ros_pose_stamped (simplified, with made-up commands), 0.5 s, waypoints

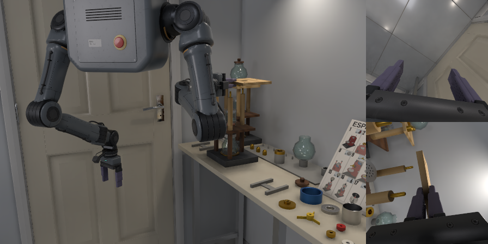R 440 -284 1184, 90 -43 0, 0 0 100, 12. L 199 215 746, 0 0 -100, 34 94 0, 94. Base. Camera -1038 -653 1357, 90 37 -22, 38 -93 -2
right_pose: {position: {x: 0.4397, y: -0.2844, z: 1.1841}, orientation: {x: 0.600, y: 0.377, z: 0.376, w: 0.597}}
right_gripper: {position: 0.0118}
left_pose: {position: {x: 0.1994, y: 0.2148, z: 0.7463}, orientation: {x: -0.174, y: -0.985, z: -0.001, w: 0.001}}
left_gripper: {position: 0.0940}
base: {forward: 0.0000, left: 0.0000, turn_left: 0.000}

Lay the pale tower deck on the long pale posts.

right_pose: {position: {x: 0.4759, y: -0.2140, z: 1.1618}, orientation: {x: 0.597, y: 0.378, z: 0.378, w: 0.598}}
right_gripper: {position: 0.0004}
left_pose: {position: {x: 0.1997, y: 0.2148, z: 0.7464}, orientation: {x: -0.173, y: -0.985, z: -0.001, w: 0.001}}
base: {forward: 0.0001, left: 0.0001, turn_left: 0.000}
